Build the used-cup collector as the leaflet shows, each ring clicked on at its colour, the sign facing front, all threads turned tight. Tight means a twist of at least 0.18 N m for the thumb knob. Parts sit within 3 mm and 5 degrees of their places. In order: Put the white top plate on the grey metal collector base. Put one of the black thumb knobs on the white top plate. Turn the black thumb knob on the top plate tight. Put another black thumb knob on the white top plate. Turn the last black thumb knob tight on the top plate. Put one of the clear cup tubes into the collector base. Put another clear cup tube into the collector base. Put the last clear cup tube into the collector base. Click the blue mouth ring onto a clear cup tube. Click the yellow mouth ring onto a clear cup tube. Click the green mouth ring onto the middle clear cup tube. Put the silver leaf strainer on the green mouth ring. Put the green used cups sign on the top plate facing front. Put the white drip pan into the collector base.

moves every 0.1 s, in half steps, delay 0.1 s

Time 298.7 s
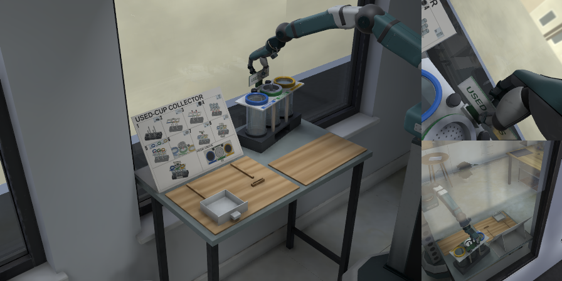C530 R542703736505599514415497552024t515527625i521566625m504566626e629624661

hold
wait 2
R500482498i500501500
R500466498
R502460500
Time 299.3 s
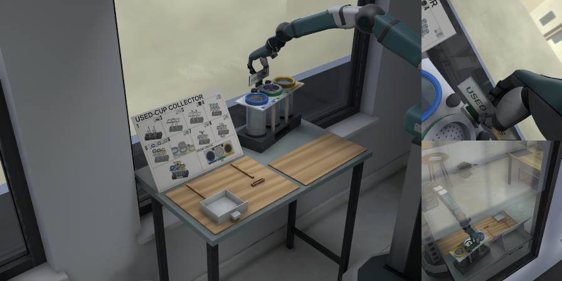C530 R542702736505599514415497552025t515527625i521566625m504567626e630624661

R506464499
R523466492500502500500
R544466483500504500500
R569478475500504500500
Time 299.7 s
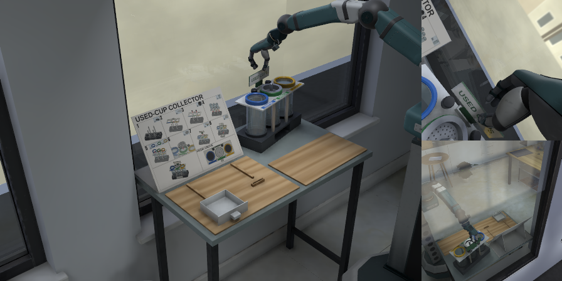C530 R546693735505599514415496553025t515527625i521567625m504567626e634615658

R588498468500506500500
R594522467498508500500
R592538468498508498500
R589550470500506498500
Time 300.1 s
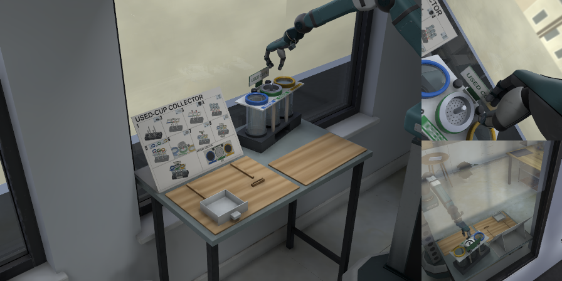C530 R564694728504599514418496557025t515527625i521567625m504567626e645601652

R585558471500506498500
R581564472500506498500
R579566472500506498500
R577568472500508498500
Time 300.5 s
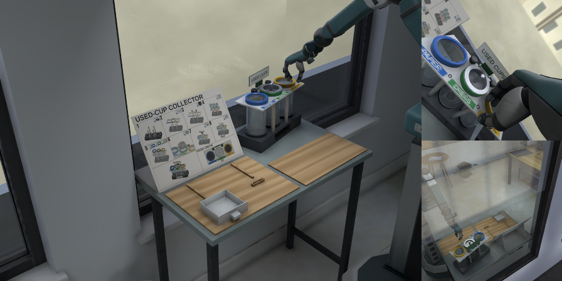C530 R582707721506599514420496560026t515527625i521567625m504567626e650597651

R575572472498508500500
R572574471500508500500
R570572469500506498500
R566568468500506498500
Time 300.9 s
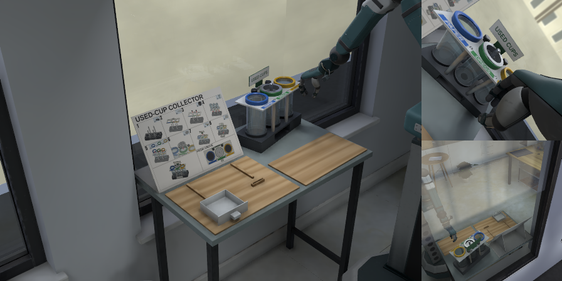C530 R598723715506599514424496565026t515527625i521567625m504567626e651599654

R560560469500506500500
R549544474
R532528481500502498500
R517514489
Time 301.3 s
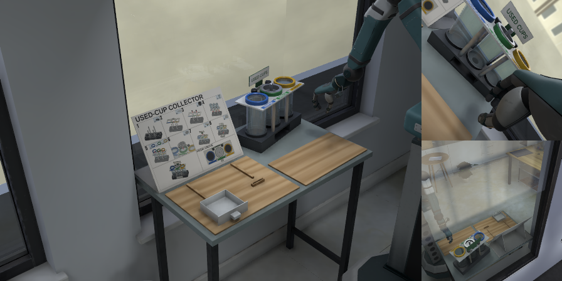C530 R610734708507599513426496567026t515527625i521567625m504567626e651601658

hold
hold
hold
B501500500
B506500500
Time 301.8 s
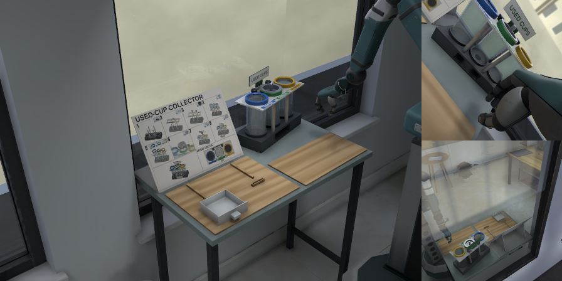C530 R611735707507599513426496567026t515527625i521567625m504567626e650602658

B512500500
R498500498 B519500500
B525500500
B531500500
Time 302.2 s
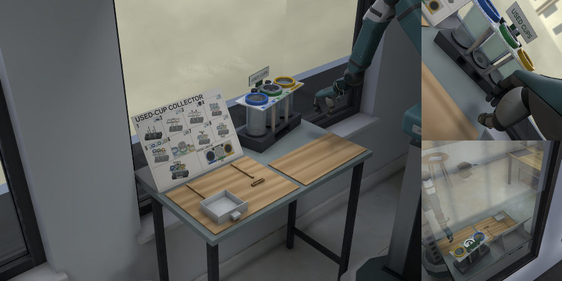C530 R608735704507599513426496567026t515527625i521567625m504567626e647602654

B536500500
B542500500
B547500500
B552500500
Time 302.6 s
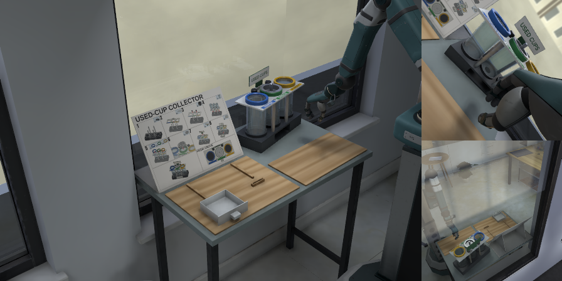C530 R596735693507599513426496567026t515527625i521567625m504567626e636602644

B556500500
B560500500
B564500500
B566500500
